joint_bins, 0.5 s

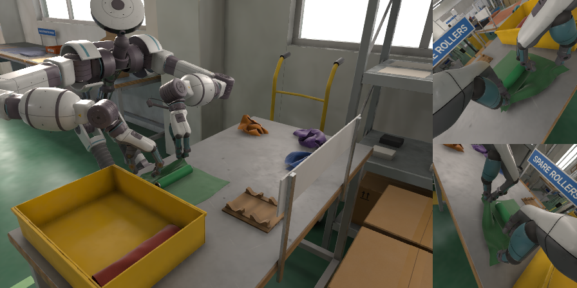R joints 115 75 -88 112 85 -49 3, 693 -344 896, -1 0 -100, 82 57 -1, 51, tips 21 22 153, 30 94 154, 6 94 154. L joints 107 15 -77 101 46 -81 57, 722 -191 911, 0 0 -100, -90 43 0, 0, tips 20 -49 154, 29 -60 154, 6 -62 154. Torso joints 370. Base. Camera 1516 -961 1465, -56 71 -42, 78 62 1

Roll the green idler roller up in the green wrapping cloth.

121 127 127 127 123 134 128 110 128 128 128 128 128 128 128 128 128 128 128 128 128 128 128 128 0 128 128 128 128 128 128 128 128 128 128 128 128 128
